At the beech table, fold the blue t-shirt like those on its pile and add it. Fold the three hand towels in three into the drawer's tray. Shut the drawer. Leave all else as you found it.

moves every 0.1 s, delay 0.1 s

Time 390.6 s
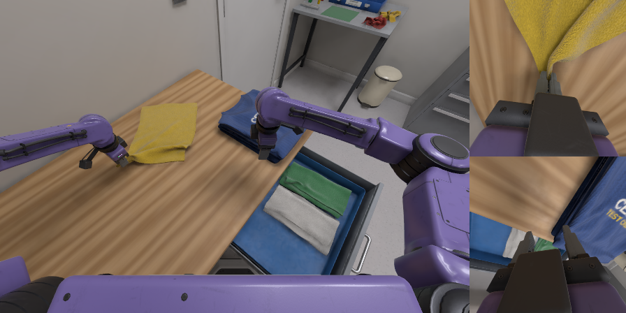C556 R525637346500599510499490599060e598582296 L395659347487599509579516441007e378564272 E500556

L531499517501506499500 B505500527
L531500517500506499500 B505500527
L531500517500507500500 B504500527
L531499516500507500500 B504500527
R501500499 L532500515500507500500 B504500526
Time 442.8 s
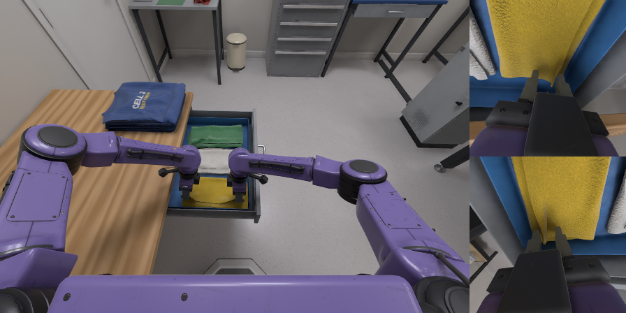C556 R506689323500598483503517598042e577606299 L451689328479596484500483401050e412579302 E500556

R501498491500500500504 L501497490500500500505
R500497494 L500497493
R500496497e503501499 L500495496
R500492499e504500499 L500492499
R500487500501500500500 L500487500
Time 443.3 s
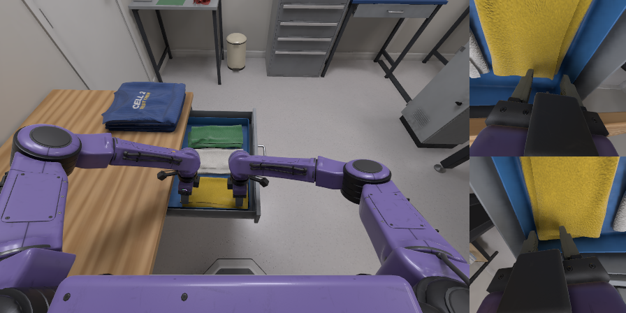C556 R506688320500599483503517598046e579605298 L451688324479596484500484401056e410578301 E500556

R500479501 L500479501501500500500
R500471503502500500500 L500471502
R500464504502500500500 L500464503502501500500
R500460505502500500500e508480506 L500461503502501500500e488476494
R501458506502500500500e508480505 L500459504503501500500
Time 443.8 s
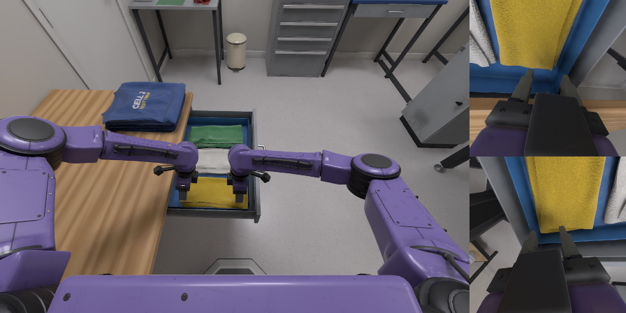C556 R506678321499599485503515599046e581601300 L451678325479597486500485401056e407572300 E500556

R501458507503500500500e506480505 L500459504503501500500
R500458508504500500500e506478505 L500459506504501500500
R500458510505500500500e505477505 L501458508505501500500
R501458512506500500500e505478504 L501458509505501500500
R501459512506500499500 L501458510505501500500
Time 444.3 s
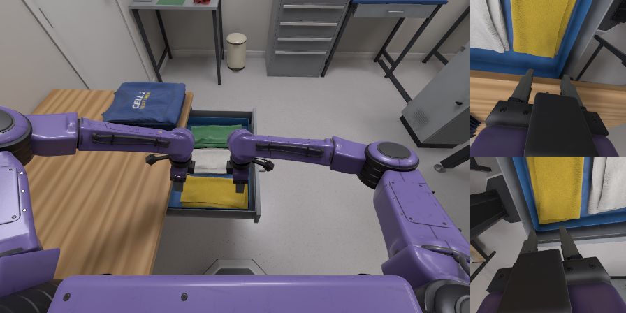C556 R506663324499599490503510599046e584592301 L451663327479597491499490400056e403562297 E500556

R500460512505500499500 L500461511505501500500
R500463512504500499500 L500463511504501500500
R500467512504500500500e502481502 L500467510504501500500
R500471511503500500500e502486501 L500470509503501500500
R501475510503500500500 L500475508503500500500
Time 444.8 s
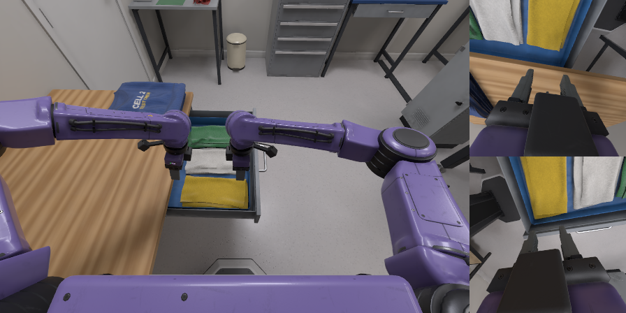C556 R506647329500600497504503600046e585583303 L451647331479598498497497400056e400553293 E500556

R500479508502500500500 L500480507502500500500
R500486505 L500487505
L500493502
hold
hold
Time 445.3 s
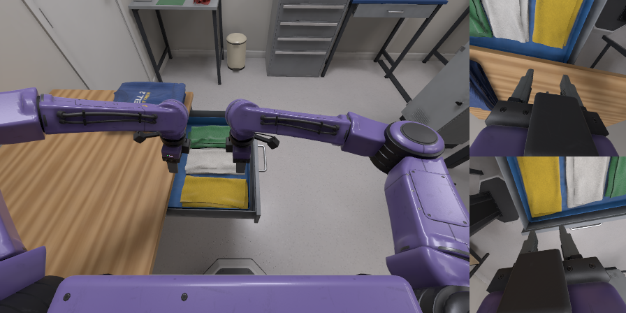C556 R507639332500600500504500600046e585579303 L451640334479598501497500400056e400550291 E500556

hold
R504501500501500501500 L498499500
R508502500501500503495 L495498499
R513503501501501505500 L491497499500499499500
R516504501500501507496 L488496498500499498500e487503491
R519506501500502508500 L485495498500498498500e483504488
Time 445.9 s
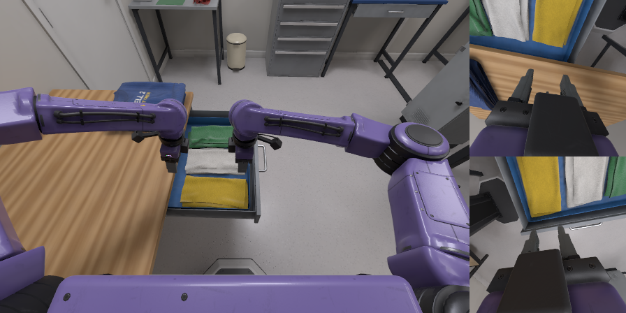C556 R508640332497600501504500600041e588580302 L450639333480598501497500400056e399549290 E500556

R521507501500502510495 L483494498500498498500
R524510501501502511500e536517478 L481493498500498498500
R526512501501502512494e538519474 L479493497500498497500
R527515501501502513500 L478492497501498497500
R527517502501503514495 L476492496500498497500
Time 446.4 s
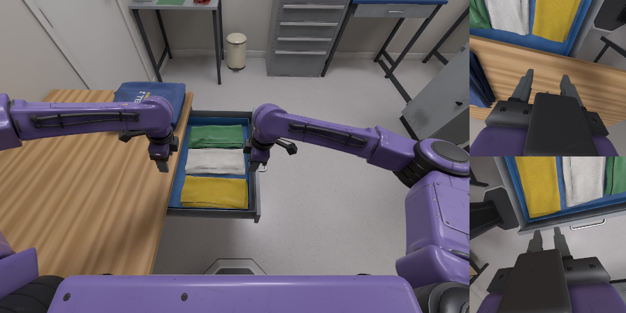C556 R517643332484599501506500600026e601585295 L443637333483599500500500400056e392551284 E500556

R525518502501503514500 L475491496500497497500
R524519502501503514495 L475492496500497497500
R522521502501502514500 L475492497500497497500
R521523502502502515495 L476492497500497498500
R521526503502503516500 L475491497500498498500
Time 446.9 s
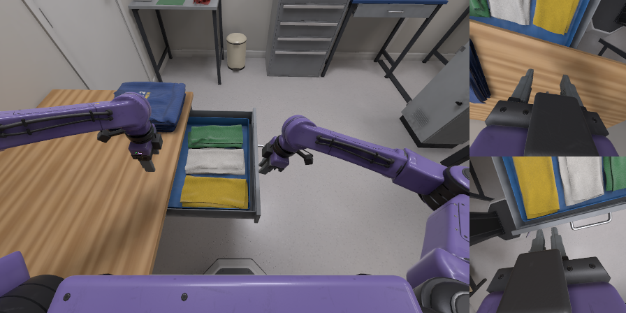C556 R527650333465594503510500600016e614591283 L433633331488599500503501400056e383552276 E500556

R521529503502503517497e519515468 L476491497500498498500
R520532503502504517500e515516470 L476491497500498497500
R519534503503503517493 L476492497500497497500e485513479
R516535503503504517500 L475492497500497497500
R512535503503503516500 L475492497500497497500
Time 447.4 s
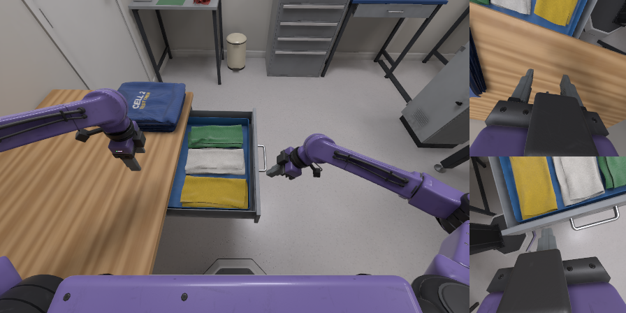C556 R535662334445583508514500599000e621597271 L423630330491600500506501400056e377556267 E500556

R508534503502503515500 L475491497500497497500
R504531502502503513500 L475492496
R500529502502503512500 L476492497500498498500
R496527502502503510500 L476492497500498498500
R493524502502502509500 L478492497500497497500
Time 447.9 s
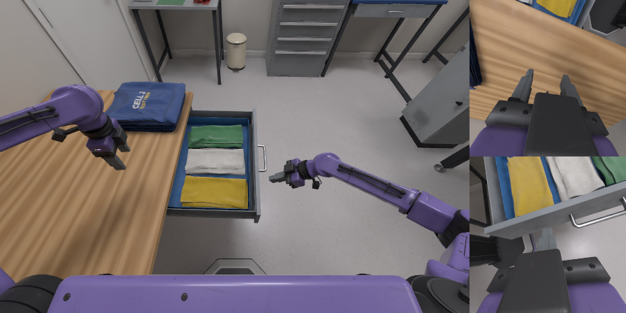C556 R538675335430570512518500598000e621604265 L413627329495600500510501401056e372561258 E500556

R491521502502502508500 L480493497
R491518501502501507500 L483494498500498498500
R491515501502501506500 L485495498500499498500
R492512501501501505500 L488496498
R493510500 L490496499500499499500
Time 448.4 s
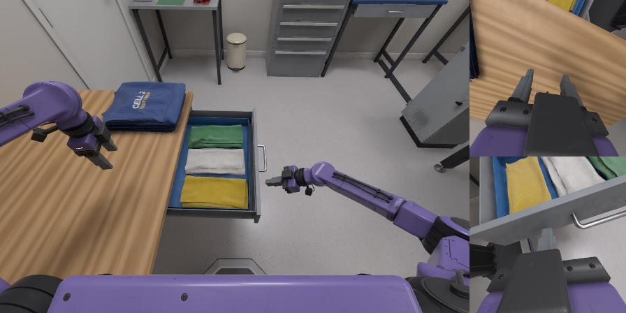C556 R535684336423561516520500598000e618611265 L406624328499600500513500401056e369564253 E500556

R494506501500501502500 L493497499
Re497506497 L496498500500499500500
hold
L500500500
R500500499
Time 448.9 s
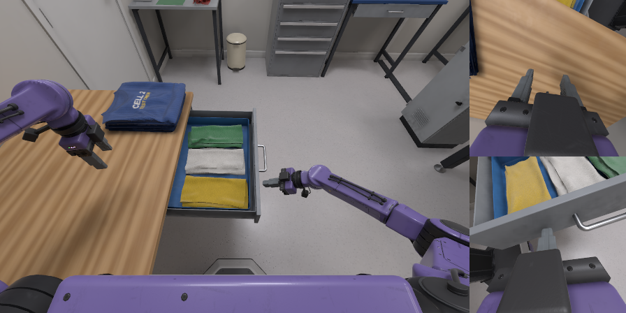C556 R533686336421559517521500598000e616614264 L403623328500600500514500401056e369566251 E500556

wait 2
R499500500
hold
R497500500
R496500500
R494500500
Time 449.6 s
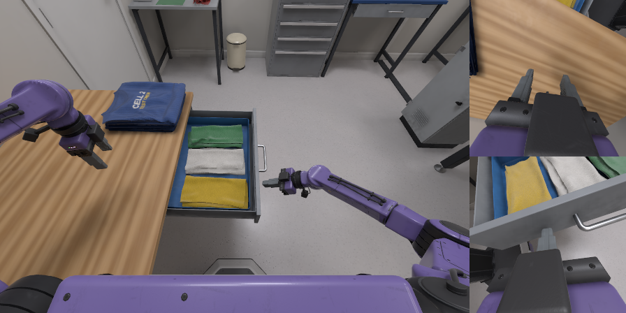C556 R532686336421559517521500598000e616614264 L403623328500600500514500401056e369566251 E500556

R492500500
R490500500
R489499500
R488499500
R487500501
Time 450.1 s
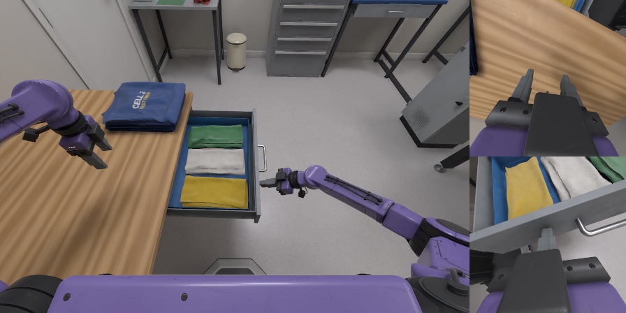C556 R529686336421559517521500598000e614615265 L403623328500600500514500401056e369566251 E500556

R483500501
R480500501
R478500501
R476500501
R475500501
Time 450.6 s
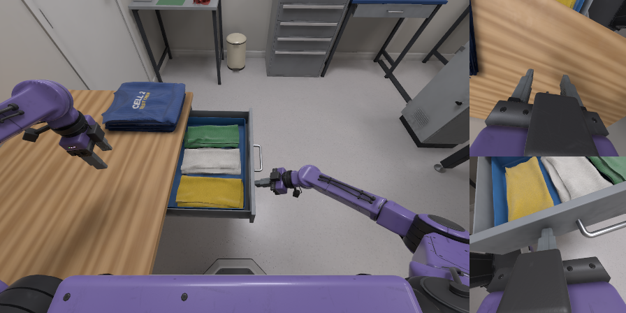C556 R523686336421559517521500598000e612616268 L403623328500600500514500401056e369566251 E500556

R474499501
R474499501e488506508
R472499501
R471499501
R470499501
